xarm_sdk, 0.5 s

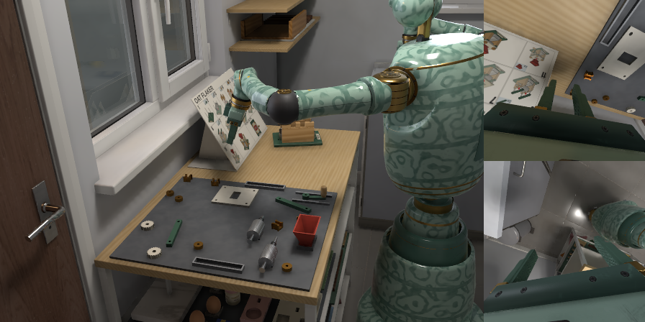R 323 -463 209, 1 0 -100, -86 50 0, 110. L 563 391 146, 27 13 -95, -51 86 -2, 32. Base. Camera -472 1500 772, 60 -67 -43, -76 -65 -5
right.set_servo_cartesian([323.2, -463.3, 208.8, -179.8, 0.4, -120.3])
right.set_gripper_position(850)
left.set_servo_cartesian([562.7, 391.0, 146.0, -178.7, 17.3, -149.2])
left.set_gripper_position(245)
base.move(0.0, 0.0, 0.0)

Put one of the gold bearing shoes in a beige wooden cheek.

right.set_servo_cartesian([323.5, -463.4, 208.6, -179.8, 0.4, -120.3])
left.set_servo_cartesian([625.4, 486.4, 119.3, -179.7, 22.1, -152.0])
